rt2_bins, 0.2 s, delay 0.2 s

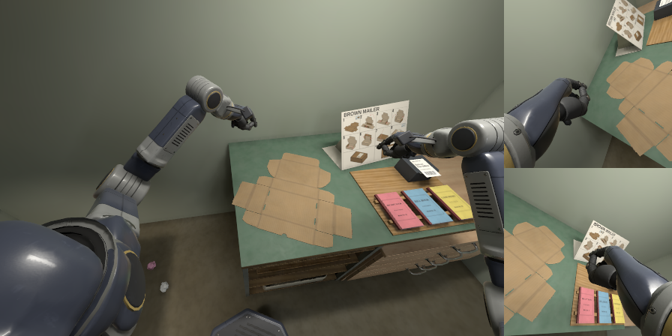R 624 -234 1162, 10 2 -99, 97 21 10, 0, tips 28 80 92, 21 110 122, 5 37 68, -10 34 64, -20 35 58. L 615 226 1161, 10 -3 -99, -96 25 -11, 0, tips 28 -81 92, 21 -110 122, 6 -37 69, -9 -35 63, -16 -30 81. Base. Head 19 46. Camera 111 29 1560, 65 22 -73, 32 -95 0

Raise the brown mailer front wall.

0 128 128 128 128 128 128 255 128 128 128 128 128 128 128 128 128 128 128 128 128 128 128 128 128 128 128 128 128 255 128 128 128 128 128 128 128 128 128 128 128 128 127 128 126 128 132 128 128 128
